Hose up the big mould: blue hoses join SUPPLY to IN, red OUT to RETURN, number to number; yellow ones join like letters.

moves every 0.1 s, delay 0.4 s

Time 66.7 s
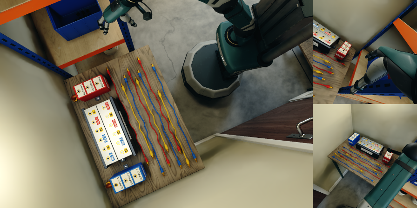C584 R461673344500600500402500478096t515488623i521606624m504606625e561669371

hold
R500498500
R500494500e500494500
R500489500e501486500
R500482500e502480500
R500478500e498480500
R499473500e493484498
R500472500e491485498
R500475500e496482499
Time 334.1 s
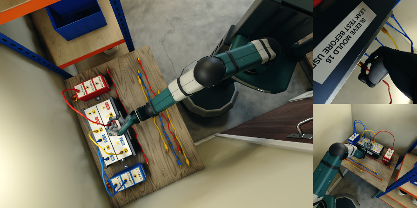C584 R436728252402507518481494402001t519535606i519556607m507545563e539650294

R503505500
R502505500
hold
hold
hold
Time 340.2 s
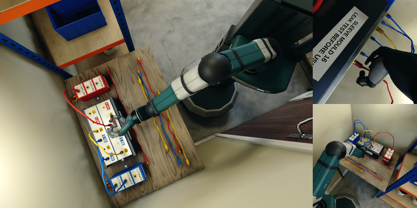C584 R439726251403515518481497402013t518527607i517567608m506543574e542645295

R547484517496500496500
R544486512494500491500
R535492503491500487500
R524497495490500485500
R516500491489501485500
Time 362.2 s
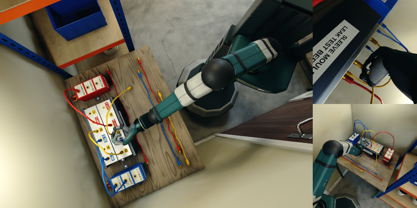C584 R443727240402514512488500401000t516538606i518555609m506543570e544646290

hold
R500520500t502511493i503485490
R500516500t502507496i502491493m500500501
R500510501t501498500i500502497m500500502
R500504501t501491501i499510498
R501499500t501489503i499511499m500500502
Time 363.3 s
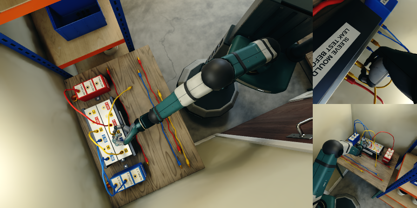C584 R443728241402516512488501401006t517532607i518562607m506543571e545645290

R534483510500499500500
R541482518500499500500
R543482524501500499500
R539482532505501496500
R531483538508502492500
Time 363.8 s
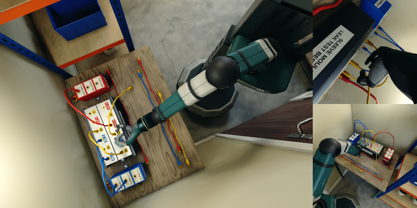C584 R447725240402516511489502401012t518528607i517567607m506543574e548640291

R519487539511503489500
R508492538513504487500
R501498536513504485500
R498503535513504484500
R497510534512504484500
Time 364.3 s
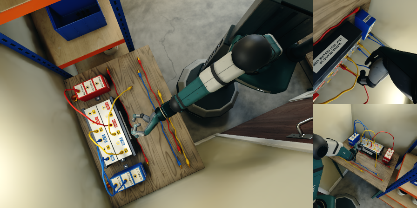C584 R469715254403521512489508401011t518528606i517566607m506543574e562623300

R497517534511504484500
R497526534511503484500
R496533534511503484500
R495540533510503484500
R493543531508503485500
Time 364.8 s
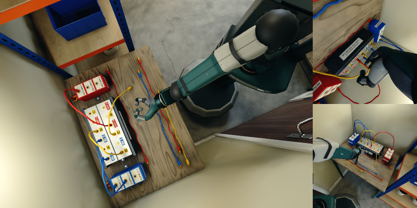C584 R471715273412540525488533406011t518528606i517566607m506543574e571614310

R491541525506503489500
R490536518504502492500
R491528511502502496500
R492520505
R496511502
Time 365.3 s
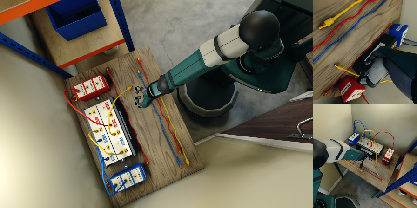C584 R469734290428557539496552415011t518528606i517566607m506543574e561620312

R499503501500500500500
R500500500
hold
R499501500
R497505504500501500500
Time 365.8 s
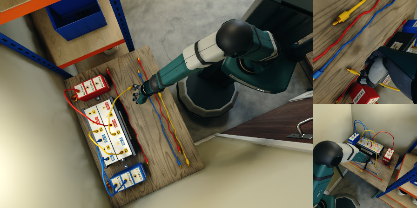C584 R465747296433561543497556417011t518528606i517566607m506543574e551628311

R493511508500502500500
R489515511500503500500
R487517511500503500500
R486513509
R486507507500502501500
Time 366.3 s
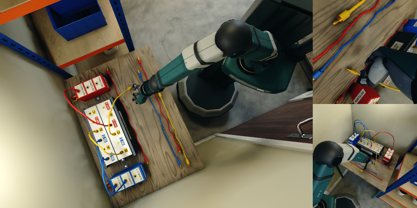C584 R465748296433561543497556417011t518528606i517566607m506543574e550628311

R489504504
R492502502
R496501501
hold
R500500500
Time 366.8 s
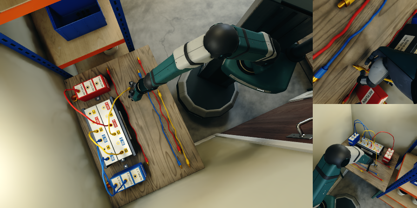C584 R458755301435561546493556417011t518528606i517566607m506543574e544635312

hold
Rt500504500i501495500
hold
hold
Rt500502500i500495500
Rt500502500
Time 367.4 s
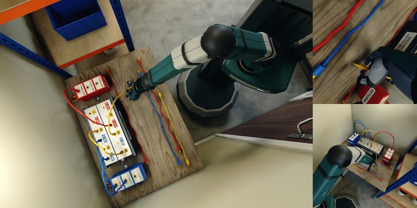C584 R456755302435560546493556417011t518528606i517566607m506543574e543636312

Rt500502500i500495500
Rt501502498i501496498
Rt502513493i503487492m500500498
Rt503522486i505480485m500500497
Rt503524484i505479484m500500497
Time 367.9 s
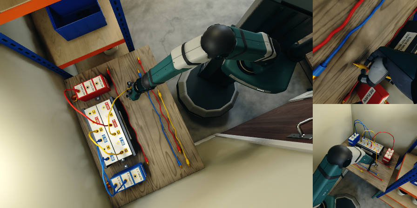C584 R456755302435560546493556417004t518533607i518559608m506543574e543636312

Rt503525484i504477483m500500497
Rt503525484m500500497
Rm500500497
Rt504525482m500500497
hold
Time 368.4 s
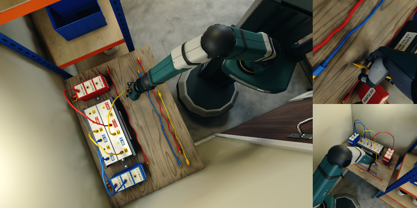C584 R456755302435560546493556417001t518534605i519557607m507543571e543636312

R500499500m500500497
R500494500
R500486500t503524483m500500497
R500473498499501501500
R500464495498501503500
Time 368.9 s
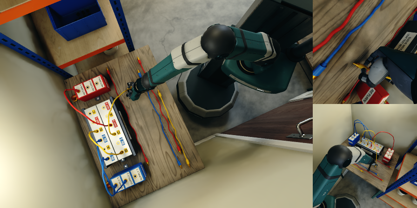C584 R456755302435560546493556417000t518535606i518557608m507543567e543636313

R500464490495502508500m500501499
R500470485492503513500
R500476482490504515500
R499478482489503515500
R499479482489503514500
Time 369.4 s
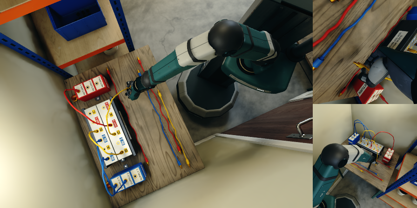C584 R456745301434560546491554416000t519535606i518557608m507543564e548630313

R499480482489502514500
R499480482488502514500
R499481481488501514500
R497481481487501514500
R492482481488501513500
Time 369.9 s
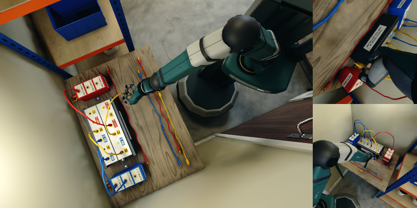C584 R455731292423550540475534410000t519535606i518557608m507544563e555624312

R477488480490500510500
R462494479494500506500
R452500480497500503500
R450502482i506476481
R450503484
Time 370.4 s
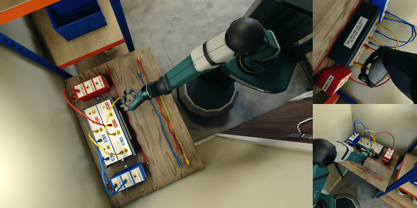C584 R453721282414538533467506406000t519535606i518557608m507544563e556624310

R451504485
R456507486500500500500
R463508488
R474509491
R483509493
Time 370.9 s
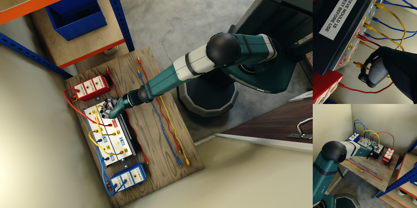C584 R430720273412535531467499406000t519535606i518557608m507544563e544637305

R491506496
hold
hold
hold
R501503500500500497500
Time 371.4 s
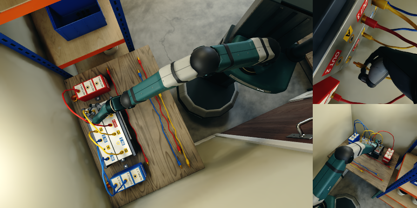C584 R412724267412535531466499406000t519535606i518557608m507544563e535652302

R501505500500500495500
R501505500500501494500
R501505500500501495500
R501505500
R500505500500500499500t502524484
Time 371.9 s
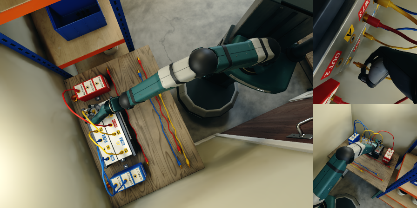C584 R412725267412536531466499406000t519535606i518557608m507544563e535653302

R498503499
R496503499
R495503499
R495503499
R495503499
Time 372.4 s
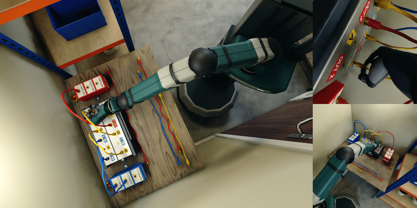C584 R412727267415542532466501406000t519535606i518557608m507544563e535653302

R496503499
R499503500
R502504501
R504504502
R504505502
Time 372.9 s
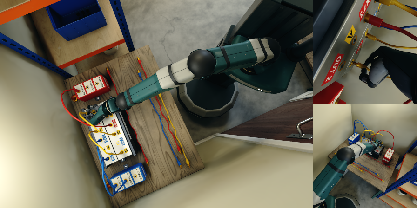C584 R410728266415542532465501406000t517536606i518557607m507544563e534655302

hold
hold
hold
hold
hold
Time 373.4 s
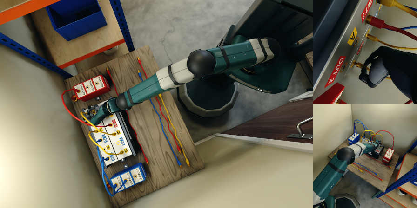C584 R410729266415542532465501406000t517536606i518557608m507544563e534655302

hold
hold
hold
hold
R500503501
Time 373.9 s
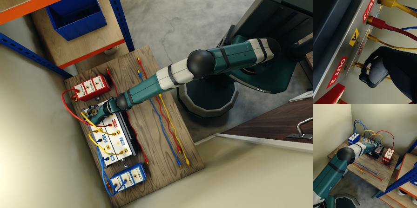C584 R411729266415542532465501406000t517536606i518557608m507544563e534656302

hold
R501504501
R503504502
R502505502
hold
R500505501
hold
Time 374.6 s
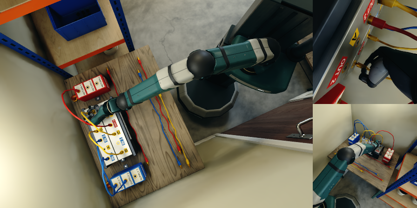C584 R411729266415542532465501406000t517536606i518557608m507544563e533656302

R501505501
hold
Rt503518489i505480486
Rt501507497i502492496
R501503501t500499500i500501500
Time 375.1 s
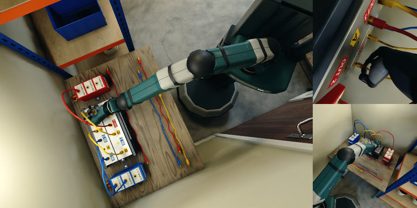C584 R411729266415542532465501406000t517536606i518557608m507544563e533656301

Rt500497500i500503500
Rt500495501i499505500
R499498501t500494500i499506499m500499505
R499493501m500500506
R500490500501500501500t500499500i499502500m500501507
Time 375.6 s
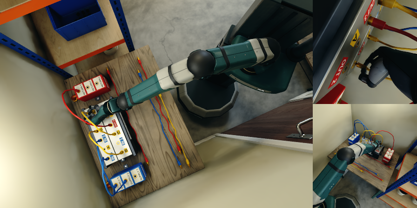C584 R411729266415542532465501406001t517535606i519558608m507544563e534656301

R500491500m500500506
Ri500499500m500499505
hold
hold
R500499499500500501500t501505500i501495500
